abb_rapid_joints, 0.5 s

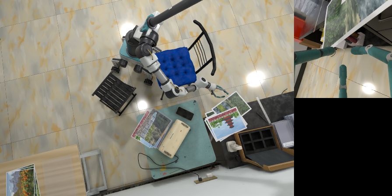R joints 96 30 -112 71 -22 -43 -57, 970 -125 -8, 91 6 -40, -40 -3 -92, 36, tips 0 -25 200, 21 12 200, -21 12 200. Torso joints 10. Base. Camera 467 -800 1866, -9 19 -98, 93 37 -1
MoveAbsJ [96.4,29.8,-111.8,70.6,-22.3,-42.7,-56.6], vmax, fine, tool0;
g_MoveTo 35.9;
Set_thumb [0.0,-24.6,199.9];
Set_index [20.8,12.2,199.6];
Set_middle [-21.1,12.2,199.7];
Set_torso [10.3];
Set_base [0.0,0.0,0.0];

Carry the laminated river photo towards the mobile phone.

MoveAbsJ [93.9,37.1,-111.4,79.4,-27.3,-50.8,-53.7], vmax, fine, tool0;
g_MoveTo 35.8;
Set_thumb [0.0,-24.4,199.8];
Set_index [21.0,12.1,199.6];
Set_middle [-21.5,12.5,199.7];
Set_base [-0.1,0.1,0.0];
